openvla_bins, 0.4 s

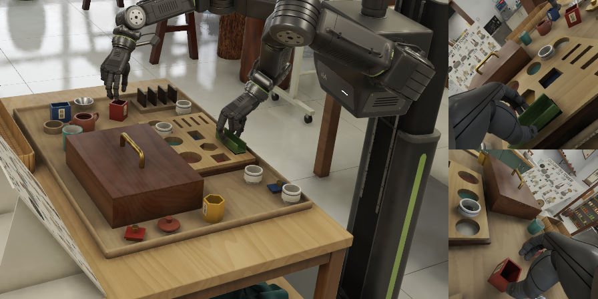R -286 -156 1834, -8 88 46, -30 42 -86, 47, tips 13 10 105, 20 69 105, 5 69 105, -9 34 56, -18 33 50. L 18 -36 1721, -9 89 46, 86 -16 48, 26, tips 14 -20 105, 19 -59 105, 5 -59 105, -9 -36 47, -18 -35 43. Base. Camera 1614, 9 -88 -46

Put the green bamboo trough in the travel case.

128 128 128 128 128 128 149 128 128 128 128 128 128 128 128 128 128 128 128 128 128 128 128 130 129 128 128 128 37 127 128 128 128 128 128 128 128 128 128 128 128 128 128 128 128 128 128
